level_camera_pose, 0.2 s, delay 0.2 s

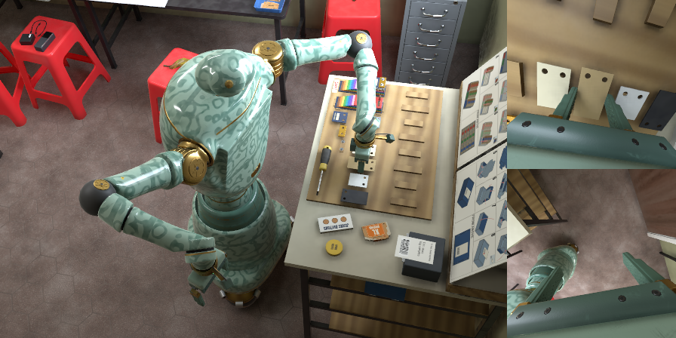R -254 1473 652, 0 100 0, -52 0 -86, 110. L 226 1672 1178, 0 100 0, -25 0 -97, 51. Base. Camera 1701, -8 82 57, 100 9 0
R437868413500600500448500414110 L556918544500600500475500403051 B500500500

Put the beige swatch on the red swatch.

L559911556500600500475500403042
